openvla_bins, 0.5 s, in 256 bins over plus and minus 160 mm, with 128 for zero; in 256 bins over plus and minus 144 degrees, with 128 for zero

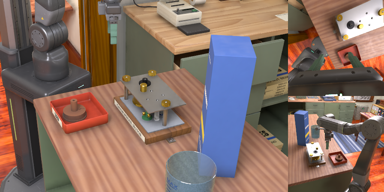R -107 -205 1471, -3 85 52, 17 52 -84, 80. Base. Camera 850, 3 -85 -52

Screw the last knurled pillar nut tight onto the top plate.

done
